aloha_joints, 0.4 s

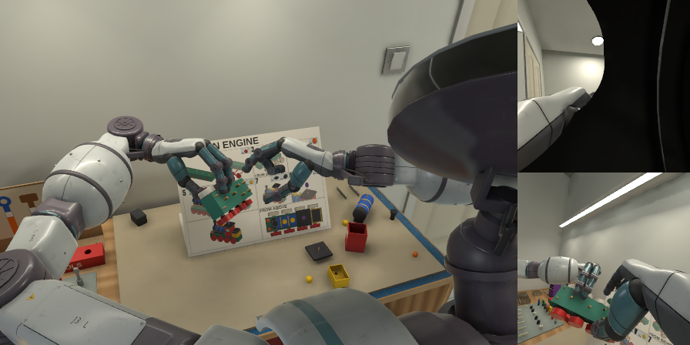R joints 97 52 -75 129 26 -25 80, 639 67 288, 18 74 -65, 71 36 61, 39, tips 22 17 154, 21 99 155, 9 55 92. L joints 101 45 -70 78 159 -99 -63, 642 171 283, -64 -41 -65, 19 74 -65, 25, tips 22 -34 153, 33 -80 154, 9 -80 155. Torso joints 419. Base. Camera -66 326 822, 78 -28 -56, -33 -94 2
[1.756, 0.788, -1.215, 1.368, 2.779, -1.735, -1.107, 0.21, 0.022, -0.034, 0.153, 0.033, -0.080, 0.154, 0.009, -0.080, 0.155, 1.696, 0.900, -1.307, 2.247, 0.451, -0.441, 1.404, 0.33, 0.022, 0.017, 0.154, 0.021, 0.099, 0.155, 0.009, 0.055, 0.092, 0.419, 0.000, 0.000, 0.000]

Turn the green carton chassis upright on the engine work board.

[1.740, 0.782, -1.190, 1.366, 2.768, -1.741, -1.094, 0.09, 0.021, -0.045, 0.151, 0.033, -0.075, 0.153, 0.008, -0.074, 0.153, 1.664, 0.839, -1.303, 2.209, 0.378, -0.403, 1.367, 0.33, 0.022, 0.016, 0.154, 0.021, 0.099, 0.155, 0.009, 0.055, 0.092, 0.420, 0.000, 0.000, 0.000]
